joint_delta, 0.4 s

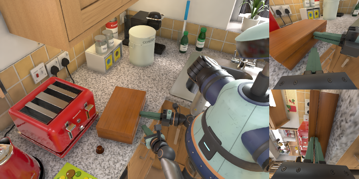R joints -54 33 -23 128 -97 -71 24, 250 -338 59, 86 -51 -3, -2 2 -100, 3. L joints 50 1 -100 93 -163 19 35, 263 -274 35, 5 -92 -38, -100 -5 0, 0. Torso joints 441. Camera 503 312 853, -23 -70 -67, -95 30 1

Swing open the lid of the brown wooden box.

R499502501502502501504497 L471424504417501499483501
